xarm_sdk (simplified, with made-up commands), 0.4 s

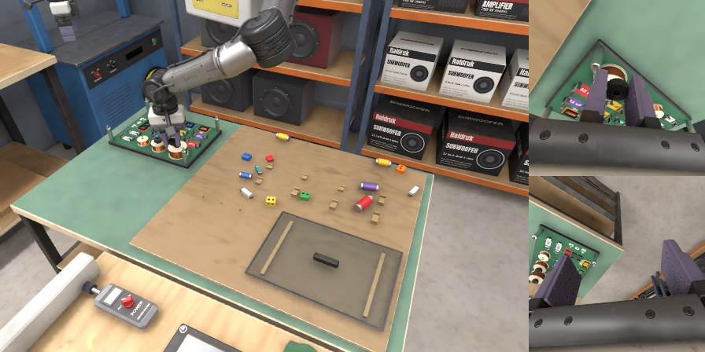R 420 -360 297, 0 1 -100, -57 -82 0, 94. L 483 163 110, 0 0 -100, 70 -72 0, 23. Base. Camera 1029 918 744, -60 -46 -66, -60 80 0
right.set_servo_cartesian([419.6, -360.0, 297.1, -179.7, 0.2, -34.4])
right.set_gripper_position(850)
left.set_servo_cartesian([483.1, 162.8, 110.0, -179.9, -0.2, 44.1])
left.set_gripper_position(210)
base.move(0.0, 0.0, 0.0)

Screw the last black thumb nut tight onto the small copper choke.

right.set_servo_cartesian([419.6, -360.2, 297.4, -179.7, 0.2, -34.4])
left.set_servo_cartesian([474.3, 41.5, 108.3, -180.0, -0.2, 68.6])
left.set_gripper_position(0)
base.move(0.1, -0.2, 0.0)
